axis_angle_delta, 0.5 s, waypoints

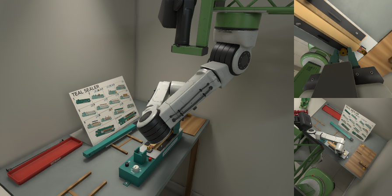R 546 -73 87, 0 0 -100, 71 -71 -1, 30. Base. Camera 208 762 617, 49 -79 -37, -84 -54 3

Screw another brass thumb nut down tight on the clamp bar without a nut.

position: 0.0 0.0 0.0; rotation: 0.00 0.00 1.00 33.0; gripper: 1.4
base: 0.0 0.0 0.0
